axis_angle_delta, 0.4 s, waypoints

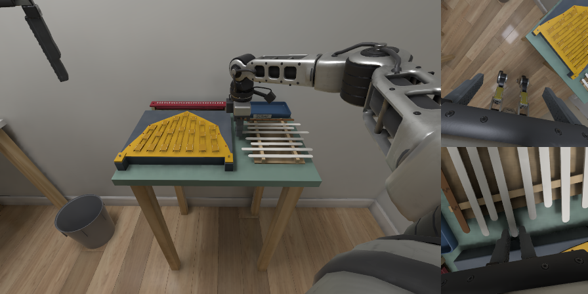R 534 -372 27, 0 0 -100, -85 52 0, 18. L 456 65 321, 0 0 -100, 0 -100 0, 110. Base. Head -31 41. Camera 112 -44 416, 64 -39 -66, -52 -85 0

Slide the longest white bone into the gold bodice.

right position: 0.0 0.0 0.0; gripper: 0.0
base: 0.0 0.0 0.0
